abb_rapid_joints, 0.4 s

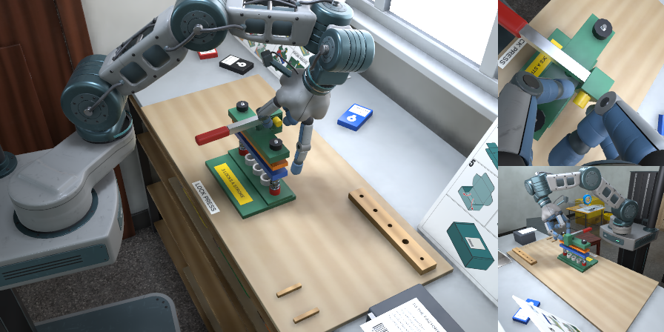R joints -44 63 46 59 68 115 -95, 523 32 183, -24 50 -83, 97 14 -20, 27, tips 0 -24 157, -23 0 98, 0 22 159, -109 0 149. Torso joints 538. Base. Camera 217 -793 826, 21 72 -66, 96 -29 -2
MoveAbsJ [-43.7,62.8,45.6,59.5,67.8,115.3,-94.8], vmax, fine, tool0;
g_MoveTo 27.1;
Set_thumb [0.0,-23.9,157.2];
Set_index [-23.4,0.0,98.1];
Set_middle [0.0,22.1,158.9];
Set_ring [-108.9,0.0,149.2];
Set_torso [538.4];
Set_base [0.0,0.0,0.0];

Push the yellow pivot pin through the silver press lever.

MoveAbsJ [-38.3,56.8,42.8,62.9,69.6,115.3,-96.1], vmax, fine, tool0;
g_MoveTo 25.4;
Set_thumb [0.0,-22.4,157.5];
Set_index [-23.4,0.0,98.4];
Set_middle [0.0,22.0,157.3];
Set_ring [-108.4,0.0,149.7];
Set_torso [537.5];
